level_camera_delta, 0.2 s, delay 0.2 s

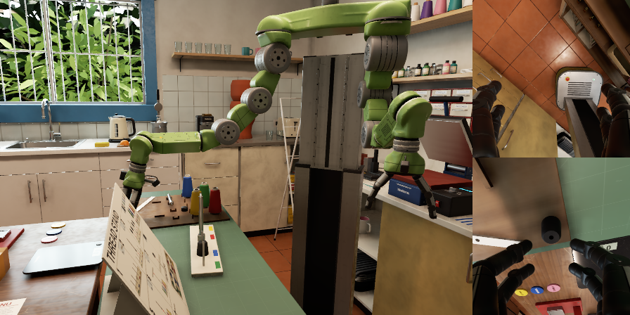R -401 405 1123, -27 96 -2, 7 0 -100, 49, tips 19 -32 147, 18 33 147, -18 32 146, -18 -32 146. L 433 277 795, 0 100 0, -88 0 48, 126, tips 18 74 147, 18 -74 147, -18 -74 147, -18 74 147. Base. Camera 484, 0 18 98, 100 -1 0

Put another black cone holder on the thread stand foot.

R499536499500500500501t500499500i500500500m500500500r500500500 L500500500 B500500500
